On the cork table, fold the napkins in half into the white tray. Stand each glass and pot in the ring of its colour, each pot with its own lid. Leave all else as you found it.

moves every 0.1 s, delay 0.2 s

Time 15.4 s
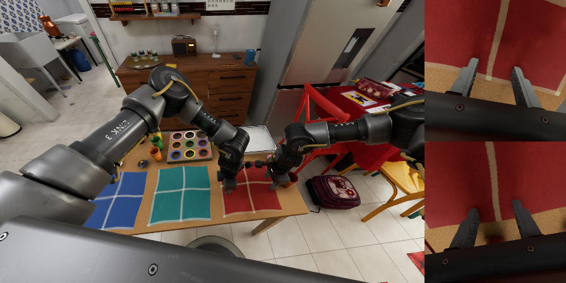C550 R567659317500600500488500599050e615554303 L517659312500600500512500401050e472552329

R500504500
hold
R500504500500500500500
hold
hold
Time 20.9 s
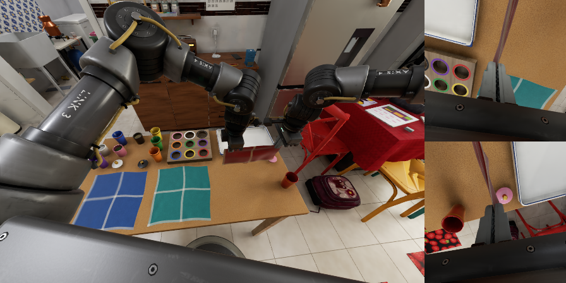C550 R570621341499599512488488599002e615527299 L520620336499599512511512401002e466524326

hold
hold
hold
hold
hold
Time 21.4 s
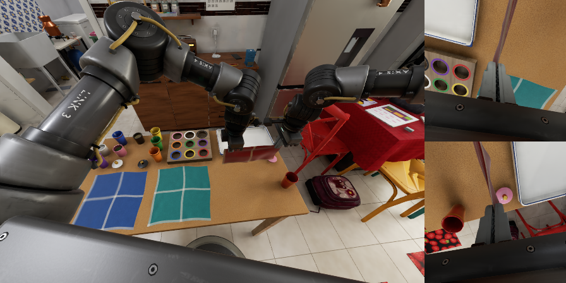C550 R570621341499599512488488599002e615527299 L520620336499599512511512401002e466524326

hold
hold
hold
hold
hold
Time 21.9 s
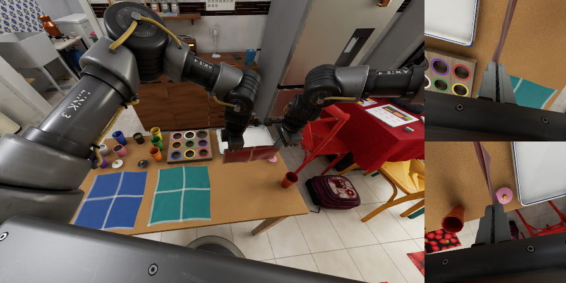C550 R570621341499599512488488599002e615527299 L520620336499599512511512401002e466524326

hold
hold
hold
hold
R500500507501500500500 L500500507502500501500
R501500517503500501500 L501500516503500501500
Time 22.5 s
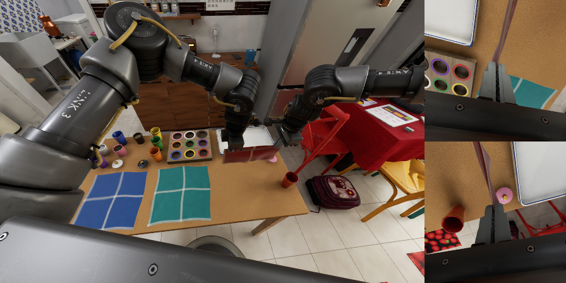C550 R570621341499599512488488599002e615527299 L520620336499599512511512401002e466524326

R502501527505500501500 L502501527505500501500
R502501534506500501500 L502501534506500500500
R502500538507500500500 L502501537507500500500
R502500539507500500500 L502501538507500501500
R502500538508500500500 L502501538507500501500
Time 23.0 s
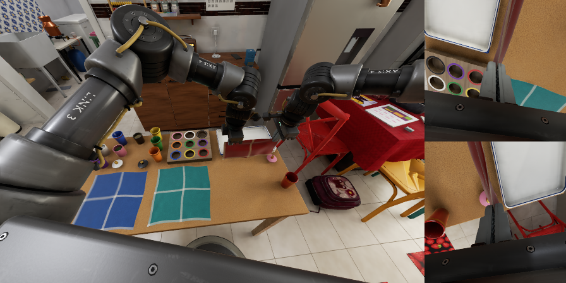C550 R570621355497598520489480597002e612529301 L520621349498598520511520403002e468526326

R503501538508500501500 L503500538507500501500e511504497
R503501538507500501500 L503500538508500500500e511504497
R502501538507500501500 L502501538508500500500
R501501536507500500500 L501502536507500500500
R500502534507500500500 L500502534506500501500e506519502
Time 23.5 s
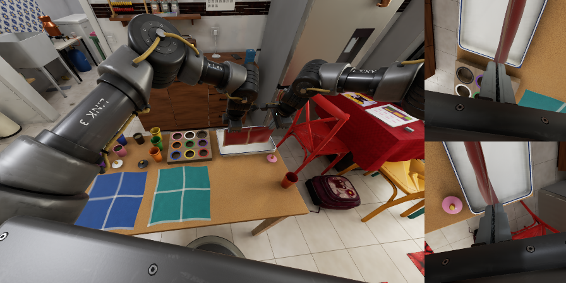C550 R571621375496595531489469594002e606534306 L522621369496595531511532406002e473529325

R499503531506500500500 L500503531506500501500e506520502
R499503529505500501500 L499504528505500501500e506518501
R499504528505500501500 L499504528505500500500e506518501
R499505528505500500500 L498504528505500500500
R498507525505500500500 L498507525505500500500
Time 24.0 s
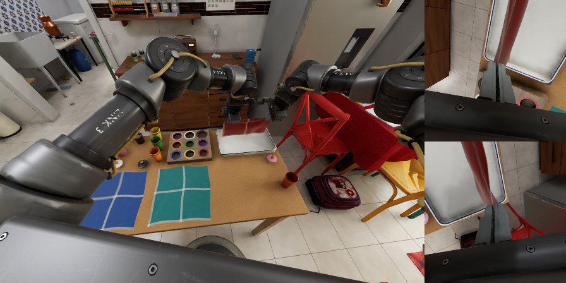C550 R571623391495591540489460591002e598539310 L521623385495592540510540409002e477538325

R498509521504500500500 L499509521504500501500e508520498
R500511513 L499512513503500501500
R500513505 L500514504
R500514499501500500500 L500515499
R500514496 L500514496
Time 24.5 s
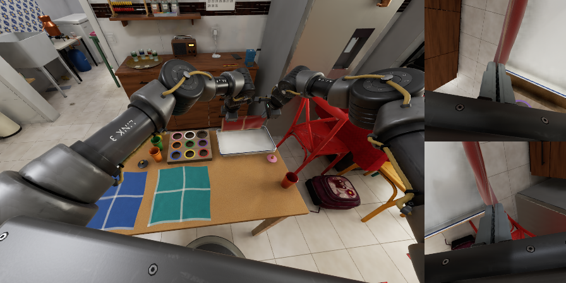C550 R570628400495589544489455589002e592546312 L521629394494589545510545411002e481548324

R501515493 L501516493
R501517489501500501500 L502517489501500499500
R502518486 L502517486
R501516485501500500500 L501516485501500500500e492510505
R502515484502500500500 L501516484501500501500
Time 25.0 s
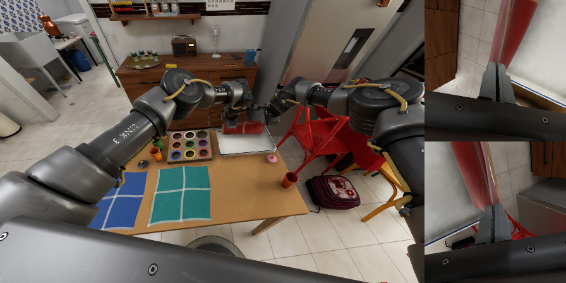C550 R571637396494589546490454588002e597550311 L521637390495589546510546412002e479551326

R501516484 L501516484502500500500
R502516484 L501516484
R502516484501500500500 L502516483501500500500
R501515483502500500500 L502515483501500501500
R502515482 L501514483502500501500
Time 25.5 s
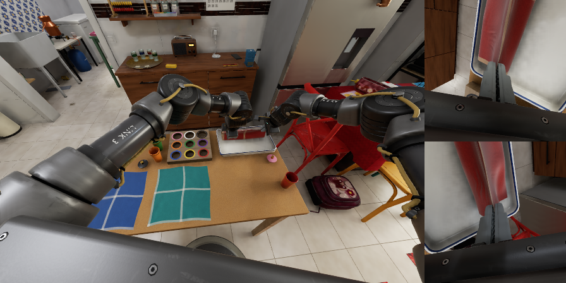C550 R572645388494588548490452587002e604553308 L522645382495588548510548413002e476556327

R502514482501500501500 L501514482
R502514483502500501500 L502514483501500500500
R501512484 L502512485501500500500
R502510486501500500500 L501510486
R501509487 L501509486501500500500
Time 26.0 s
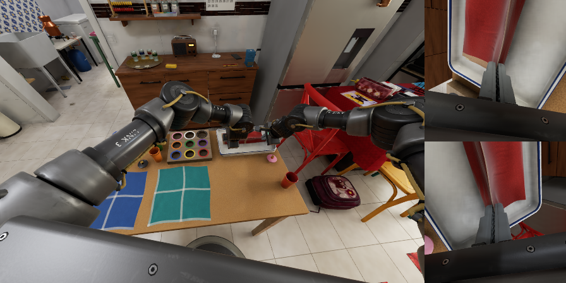C550 R573652379494586551490449585002e611557305 L523652373494586550510550414002e477561326

R501509487501500500500 L501509487501500500500
R501507490e505501497 L501507489e500510499
R501505492501500500500 L501505492501500500500e497511500
Le499505500
L499501499
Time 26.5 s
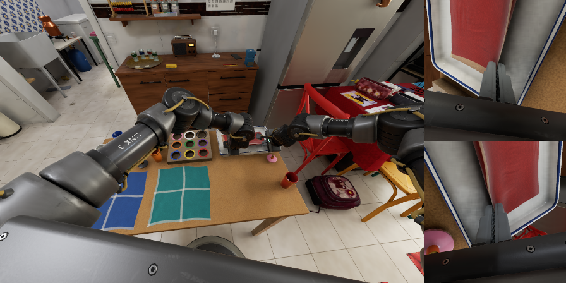C550 R573656373494585552490448585002e614559303 L524656367494585552510552415002e476565326

hold
hold
R500500500
R500500500500500500518 L500500500500499500518
hold
L500500500500500500500
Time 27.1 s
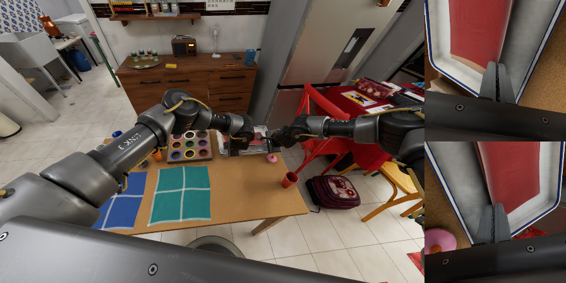C550 R573656373494585552490448585004e615559303 L524656367494585552510552415002e477565326

hold
hold
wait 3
R500498498 L500499498
R500495497 L500496496
R500491495 L500491494
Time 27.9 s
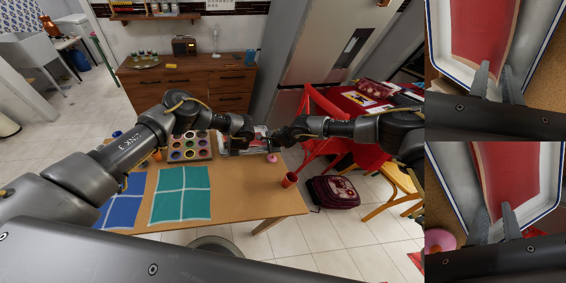C550 R574656373494585552490448585020e615558303 L524656367494585552510552415020e477565326

R501488492 L501487493
R501485490 L501484491
R501483490 L501483490
R501481489 L501481489
R501480488 L501480488e501483501
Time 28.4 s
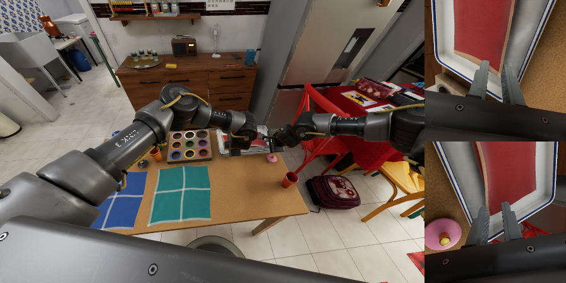C550 R574650369494585552490448585020e618554301 L524650363494585552510552415020e476560327

R500484490 L501484490
R501492495 L501492495
hold
hold
hold
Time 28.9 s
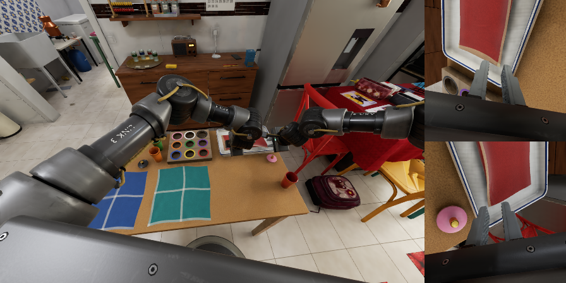C550 R575644365494585552490448585020e621549299 L525644359494585552510552415020e477556327

R491499494498500499530 L491499494498500500530e496490503
R481498486496500499500 L482498487496500500500
R470498479493500499500 L470497480493500499500
R462498475491500499500 L462499475491500499500e471477510
R458498473490500499500 L458498474490500499500e468473509
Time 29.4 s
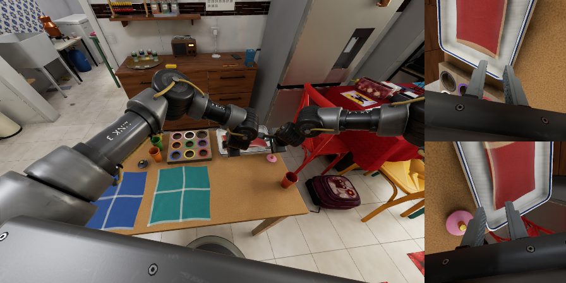C550 R567644360494588547490453587044e616548302 L518643355494588547510547413040e470552329

R458497471490500499500 L457497472490500499500e463482509
R460498470490500499500 L458498471489500499500e457491509
R460498471490500499500 L459498472489500499500
R458498471489500499500 L458499472489500499500
R458499471490500499500e457495513 L458499471490500499500
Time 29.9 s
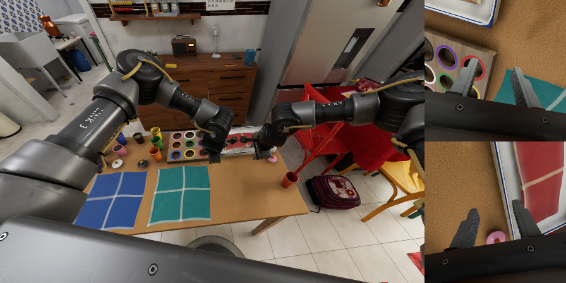C550 R547642345496595531489469594050e600544310 L497642340497595531511531406050e451543333

R458501472491500499500 L458501472491500499500
R459502472493500499500 L458502472492500500500
R459504472493500499500 L458503472493500500500
R458504472494500499500 L458504473494500500500
R458504473494500500500 L458505473494499500500
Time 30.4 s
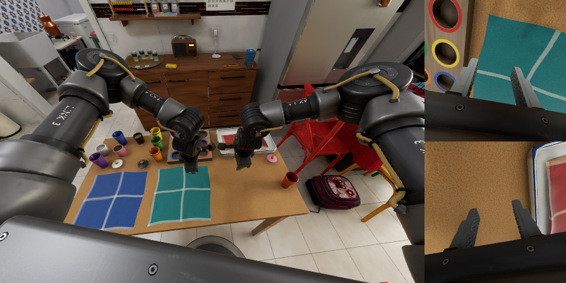C550 R525643330498599516489483598050e579544315 L476643326498599517511517402050e429544334

R458505472494500500500 L458505473493500500500
R458505473494500500500 L458505472493500499500
R459505473494500499500 L459505473494500499500
R460507474494499499500 L460508474494500500500
R463511476494500499500 L464512476494500500500
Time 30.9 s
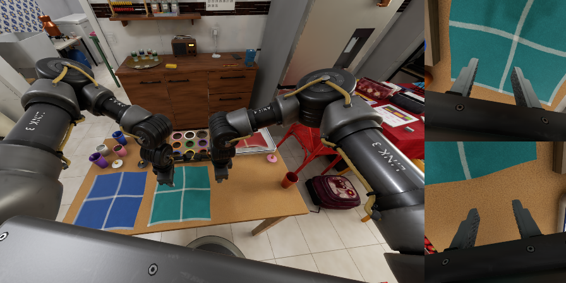C550 R504645316499600506489494599050e558548316 L454645311500600506511506401050e405548329

R475518483496500500500 L475518483
R487523491 L487523492498500500500
R497524498 L496523497
R500521500 L500520500
R501515500 L501515500
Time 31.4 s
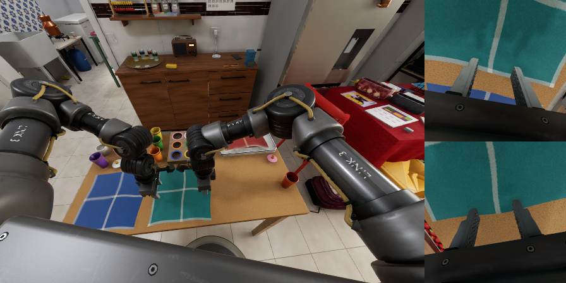C550 R493655309500600500488500599050e546557314 L443655304500600500511500401050e392558323

R500510500 L500511500
R500507500 L500507500
R500506500 L500505500
hold
hold
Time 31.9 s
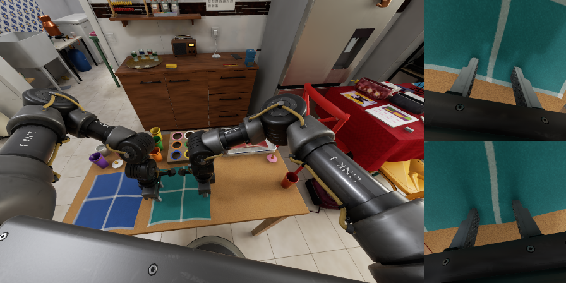C550 R493660309500600500488500599050e545561314 L443660304500600500511500401050e392562322

hold
R500502500500500500492 L501502500500500500492
hold
hold
R500502500500500500492 L500502500500500499492
hold
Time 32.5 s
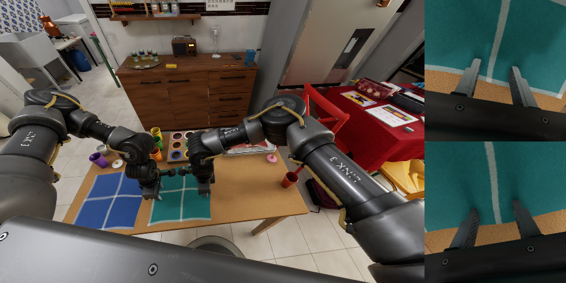C550 R492660309500600500488500599043e545561314 L443660304499600500511500401043e392562323

R500502501500500500492 L500502500500500500492
hold
R500502501500500500492 L500502501500500500492
hold
R500502501500500500492 L500502501500499500492
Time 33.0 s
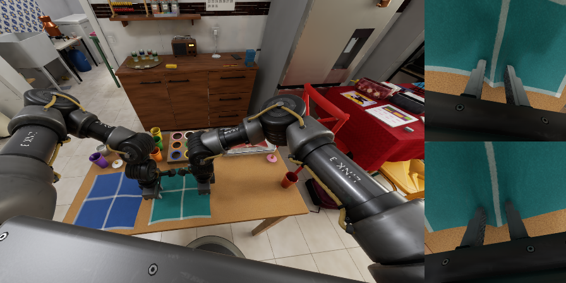C550 R492660309500600500488500599024e545561314 L443660304500600500511500401022e392562323

hold
R501502500500500500494 L500502500500500500494
hold
R500502501500500500497 L500502500499500500497
hold
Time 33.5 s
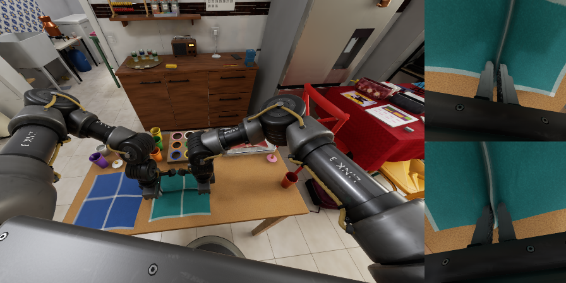C550 R492660309500600500488500599009e545561314 L443660304500600501512501401006e392562323

R500502501500500500497
hold
L500502500500500499497
hold
hold
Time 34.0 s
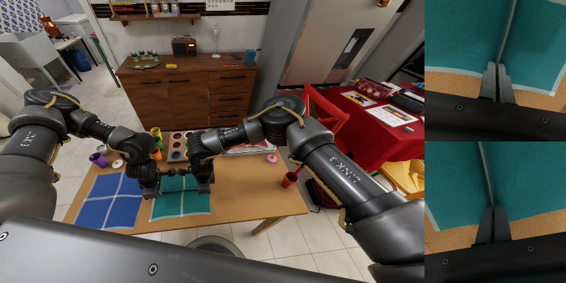C550 R492660309500600500489500599002e545561314 L443660304500600500512500401002e392562323

L500502500500500500500
hold
hold
hold
hold
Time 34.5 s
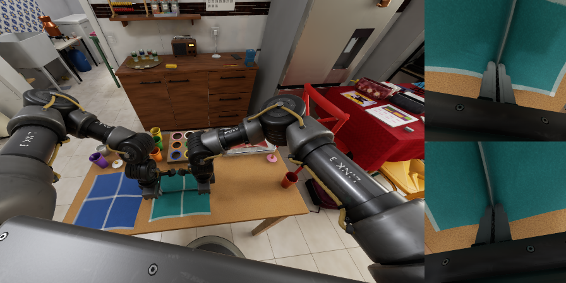C550 R492660309500600500489500599002e545561314 L443660304500600500512500401002e392562323

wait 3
R501496502 L501496502
R502489503 L502489503
R503479504 L503479504
R505472504 L504472504
R505469505 L504469505
R504469505 L504469506e503470501
R504469506 L504470506e505468501
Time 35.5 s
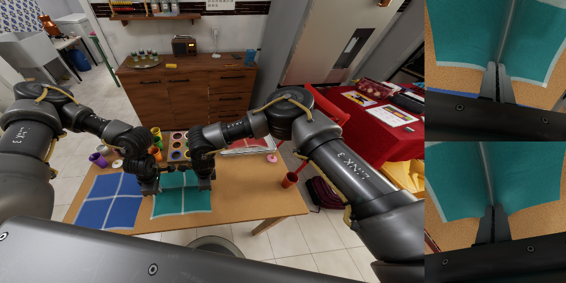C550 R494651310500600500489500599002e548552314 L444651306500600500512500401002e393553323

R505470507500500500500e510480501 L505470506e505472499
R510471508 L510471507e506475500
R515473510501500500500e516475499 L515473510e512475502
R521474514e520469498 L521475514501500501500
R527478517502500500500e526473498 L527478516502500501500
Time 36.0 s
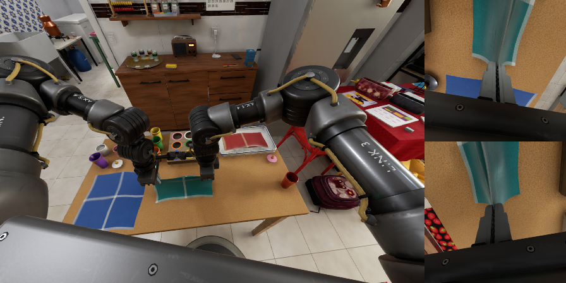C550 R497635314500600500489500599002e554540314 L448635309500600500512500401002e396538323

R530480518e529480498 L530480517502500500500
R531481518502500500500e530482497 L531481518502500500500
R531483518502500500500e530484496 L531483518502500500500
R532486517502500500500 L532485517503500500500
R535489518503500500500 L535488517504500500500
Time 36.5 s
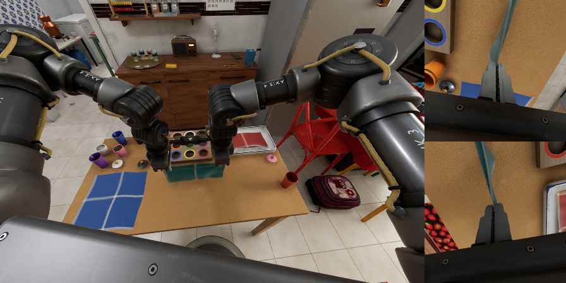C550 R511624323499600504488496599002e568529313 L461624318499600503512503401002e410528327

R539492520504500500500 L539492518504500500500
R541495520504500500500 L541496519504500500500
R541498519504500500500 L541498519504500500500
R540499518505500500500 L540499518505500500500
R540499518505500500500 L540499518505500500500e541498501
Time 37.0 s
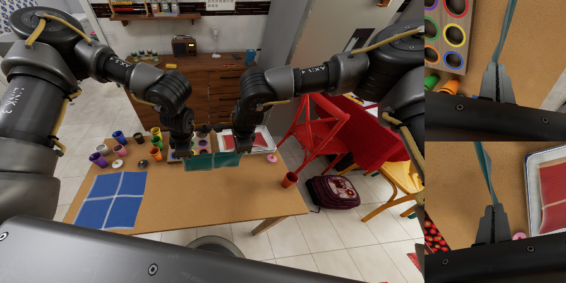C550 R530619333499600509488491599002e586526310 L481620327499600509512509401002e429525330

R540499519505500501500 L540499518505500500500e541498499
R541499519504500501500 L540499518505500501500e541498497
R541499519504500500500 L541499518505501501500e543493493
R539499518504500500500e530506488 L539499517504500500500e542491490
R532499514504500500500 L532499515504500500500
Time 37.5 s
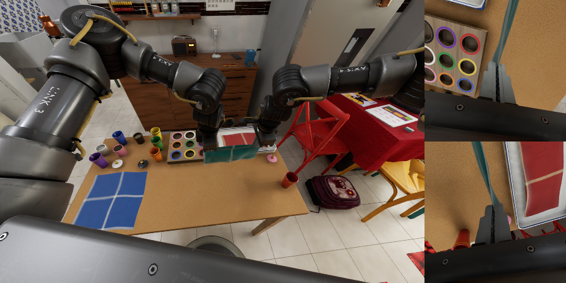C550 R551619343498599517488483598002e604527305 L501619337497599517512517402002e451524329

R523499510503501500500 L523499510
R512500506 L512499506
R503500502501500500500 L503500502501500499500
hold
hold
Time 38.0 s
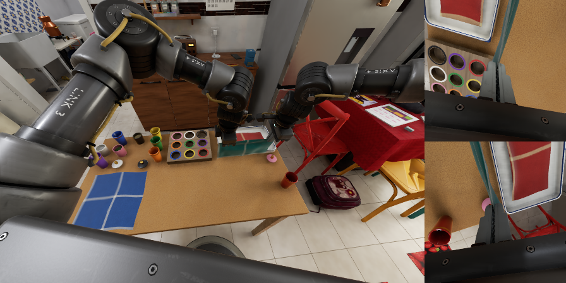C550 R563619349498598522489478597002e611529301 L514619343497598521511521403002e461523327

hold
hold
hold
hold
hold
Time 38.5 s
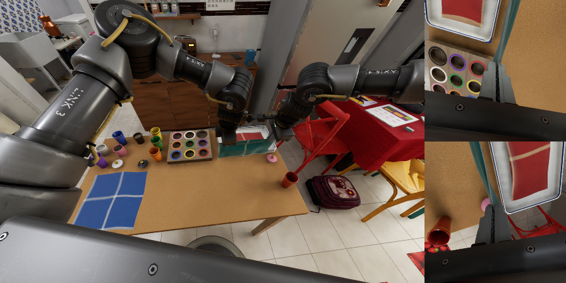C550 R564619349497598522489478597002e612529301 L514619343498598522512522403002e461523327

hold
hold
hold
R502500508 L502500508501500500500
R504500516502500500500 L504500516502500501500
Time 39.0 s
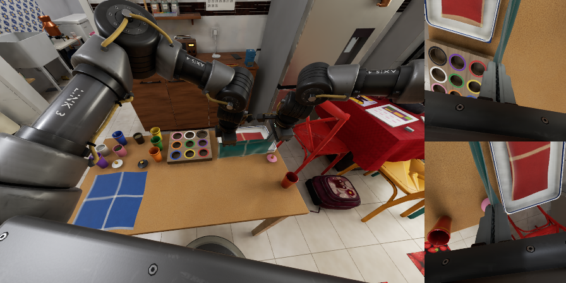C550 R564619349497598522489478597002e612529301 L514619343498598522512522403002e461523327

R507500526503500500500 L507500526503500501500
R510501533504500501500 L509501533504500500500
R510501537505500501500 L510501536505500500500
R510500537506500500500 L510501537506500500500e516504496
R510500536506500500500 L510500537506500501500e517505495
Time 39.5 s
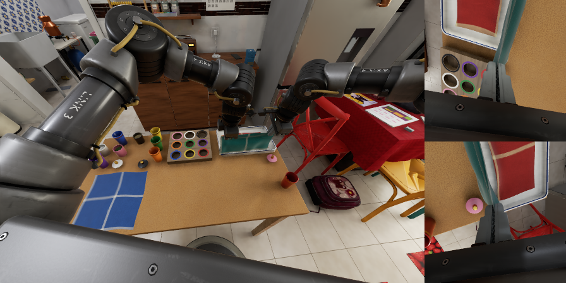C550 R567619362496596527489473596002e610531303 L517619356497596526511527404002e466526326

R510500536505500500500 L509500537506500501500e517509496
R507501536505500501500 L508501535505500500500e515510497
R505502535505500501500 L506502535505500500500e513513498
R503503532506500500500 L503503533505500500500e510517500
R501503530506500500500 L501503530506500500500e508518501
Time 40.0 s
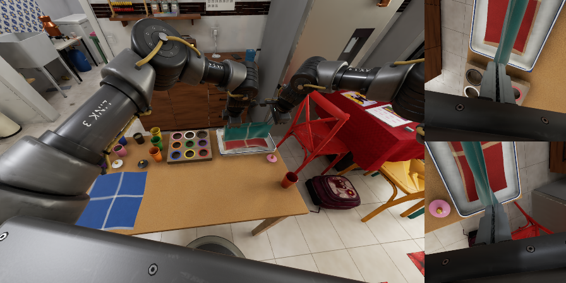C550 R571620381495594535489465593002e604536307 L522620375496594535511535407002e474531325

R499504528505500500500 L499504529506500501500e507518500
R498504527505500500500 L498504528505500501500e508517499
R498506526505500500500 L498507526505500500500e507518500
R499509522505500501500 L499509522505500500500e506520500
R499511514 L499512514
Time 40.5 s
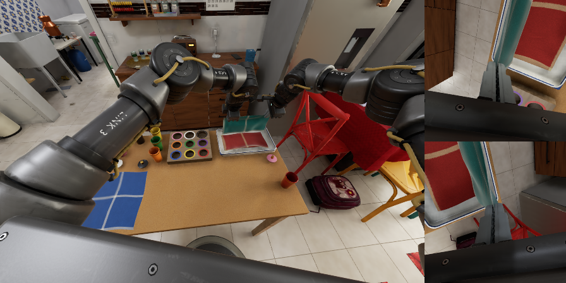C550 R571622396495590543489457590002e596541311 L521622390495590543511543410002e479540325

R500514506 L500513506
R500514500 L500514499
R500514497 L500514496e498512502
R500515493501500500500 L500516493501500500500e494514504
R501517489 L501517490e493513504
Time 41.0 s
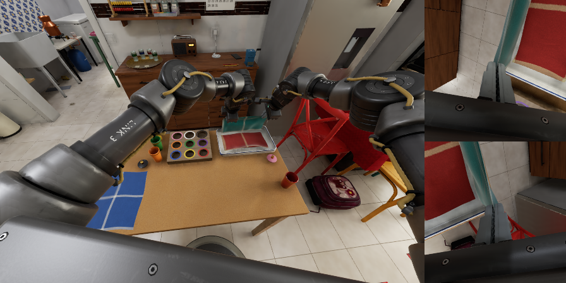C550 R571629399494589545489455588002e594547312 L521629393495589545511545412002e480548325

R501518486502500500500 L501518487502500500500e493511504
R502517485502500500500 L502517485503500501500
R502516485502500501500 L502516484
R501516484502500501500 L501516484502500500500
R502516484503500500500 L501516485502500500500
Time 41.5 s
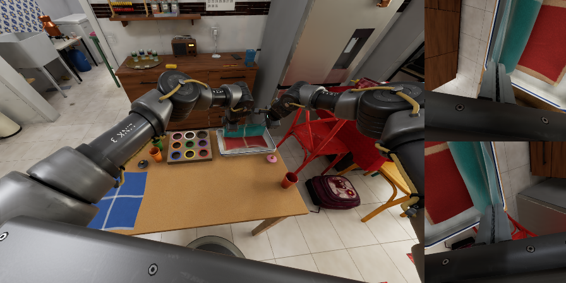C550 R571639393494588548490452587002e602551310 L522639387494587548510548413002e477554327

R501515484503500500500 L501516484502500500500
R502515484502500500500 L501514483502500500500
R502515483502500501500 L502514483503500500500
R502515482502500500500 L502514483
R502513483503500500500 L502514483502500501500
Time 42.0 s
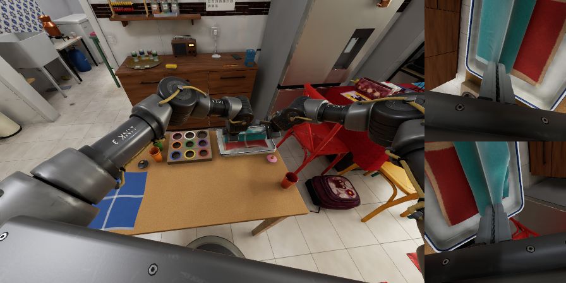C550 R572647384494586551490448585002e610556306 L523647378494585552510552415002e476558327

R501512485503500500500 L501512484503500501500
R501510486503500501500 L501510485503500501500
R501509487503500501500 L501509487503500500500
R502508487503500500500 L501508488503500500500
R501507489 L501507489
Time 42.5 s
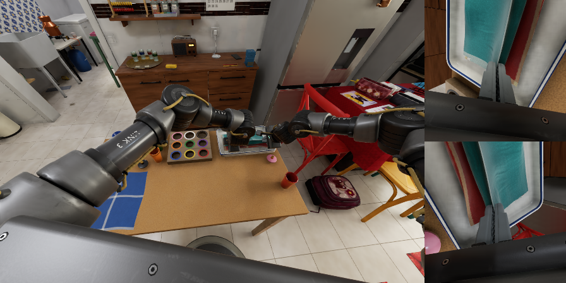C550 R573653377493583556491444582002e616559302 L524653371493583556510556418002e477562326

R501504492501500500500 L501505492501500500500
R500502497 L500502496501500500500
hold
hold
hold
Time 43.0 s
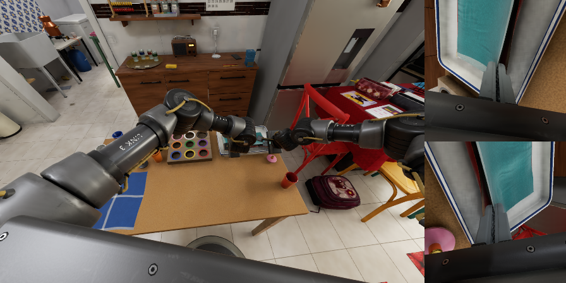C550 R574655373493582557491442581002e618561301 L524655367494581558510558419002e478564325

R500499500501500500518 L500500500500500500518
hold
R500500499500500500500
hold
hold
hold
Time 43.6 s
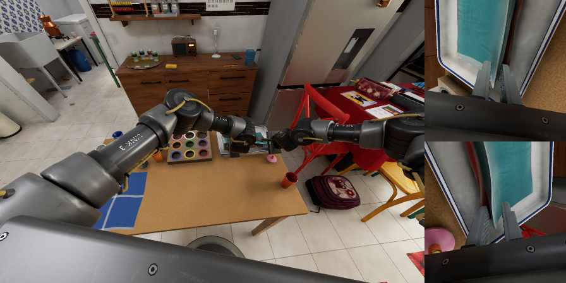C550 R574655373493581558491442581020e619561301 L524655367494581558510558419020e478564325

hold
hold
R500498499 L500498499
R500495497 L500495497
R501491494 L500491494e502492500
R501488492 L501488492e504489499
